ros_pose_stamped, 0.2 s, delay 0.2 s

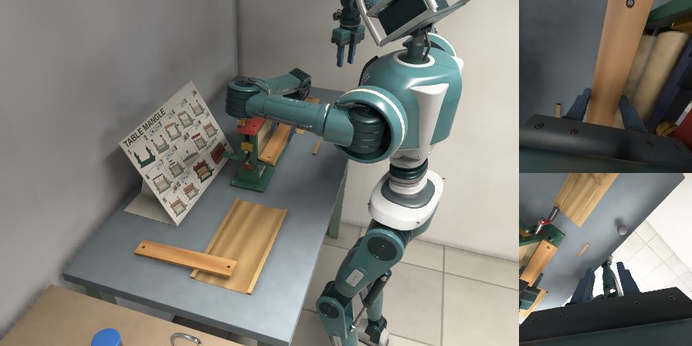R 334 -289 306, 0 0 -100, -34 -94 0, 40. L 405 6 137, 23 6 -97, 94 25 24, 51. Base. Camera -259 1109 952, 45 -66 -61, -83 -56 0
right_pose: {position: {x: 0.3343, y: -0.2892, z: 0.3061}, orientation: {x: 0.985, y: -0.175, z: -0.001, w: 0.001}}
right_gripper: {position: 0.0399}
left_pose: {position: {x: 0.4055, y: 0.0065, z: 0.1373}, orientation: {x: 0.604, y: 0.788, z: 0.096, w: 0.072}}
left_gripper: {position: 0.0513}
base: {forward: 0.0000, left: 0.0000, turn_left: 0.000}

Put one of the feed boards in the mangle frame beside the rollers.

left_pose: {position: {x: 0.4054, y: 0.0067, z: 0.1363}, orientation: {x: 0.604, y: 0.788, z: 0.096, w: 0.071}}
left_gripper: {position: 0.0663}
